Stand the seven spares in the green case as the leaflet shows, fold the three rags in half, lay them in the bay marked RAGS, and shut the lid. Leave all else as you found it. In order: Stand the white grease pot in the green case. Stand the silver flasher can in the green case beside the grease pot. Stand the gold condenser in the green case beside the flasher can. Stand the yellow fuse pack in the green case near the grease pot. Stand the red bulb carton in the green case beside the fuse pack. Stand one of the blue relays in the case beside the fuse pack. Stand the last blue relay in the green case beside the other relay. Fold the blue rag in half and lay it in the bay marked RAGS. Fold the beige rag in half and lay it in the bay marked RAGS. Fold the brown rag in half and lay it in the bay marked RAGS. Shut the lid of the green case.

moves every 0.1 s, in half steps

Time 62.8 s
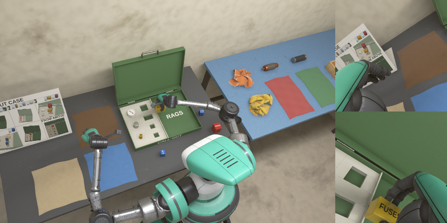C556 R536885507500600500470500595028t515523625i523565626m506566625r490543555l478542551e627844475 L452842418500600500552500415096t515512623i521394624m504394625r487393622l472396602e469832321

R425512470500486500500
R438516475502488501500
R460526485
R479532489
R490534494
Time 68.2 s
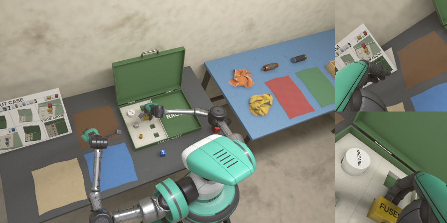C556 R518902501500600500465500594037t514519625i524571626m506571625r490543556l478541551e613850472 L453842418500600500552500415096t515512623i521394624m504394625r487393622l472396602e469832321

Rt501498500r500499505l500498505
Rr500499504
Rt500501500r500500506l500500502
Rl500501503
Rr500500504
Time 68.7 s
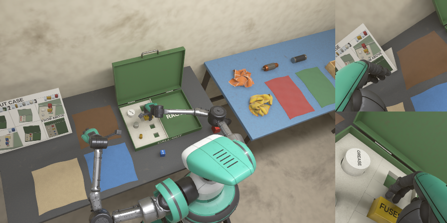C556 R518902501500600500465500594044t515517625i524576626m506576625r490540564l478539557e613850472 L453842418500600500552500415096t515512623i521394624m504394625r487393622l472396602e469832321

Rl501500502
hold
Rl501500501
Rl500500501
R502494501
R502482501
R500468500
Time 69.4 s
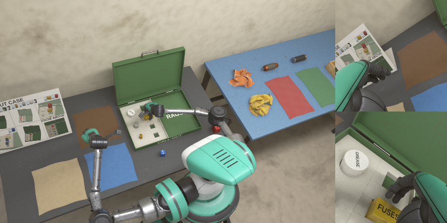C556 R519900501500600500465500594044t515517625i524576626m506576625r490540566l479539559e613849472 L453842418500600500552500415096t515512623i521394624m504394625r487393622l472396602e469832321

R500454500
R504448500
R516448501
R536458499t500499500i500501500m500502500
R563470501498502499500
